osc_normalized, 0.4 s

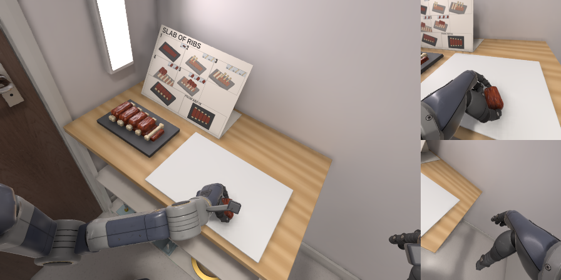R 445 -390 261, 0 0 -100, 100 0 0, 96, tips 15 -12 123, 21 106 124, 4 106 125, -13 107 122, -28 104 102. L 474 -65 27, 29 -45 -85, -84 -54 0, 36, tips 15 -11 125, 15 -82 126, 7 -43 69, -10 -40 61, -21 -39 55. Base. Camera 155 -128 669, 59 29 -75, 56 -82 12

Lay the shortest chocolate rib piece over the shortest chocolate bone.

[0.000, 0.000, 0.000, 0.000, 0.000, 0.000, -1.00, 0.000, 0.000, 0.000, 0.000, 0.000, 0.000, 0.000, 0.000, 0.000, 0.000, 0.000, 0.000, 0.000, 0.000, 0.000, 0.000, -0.002, 0.058, 0.000, 0.000, 0.000, 0.55, 0.000, 0.000, 0.000, 0.000, 0.000, 0.000, 0.000, 0.000, -0.021, 0.001, -0.005, -0.020, -0.006, -0.006, -0.016, 0.000, 0.000, 0.000]
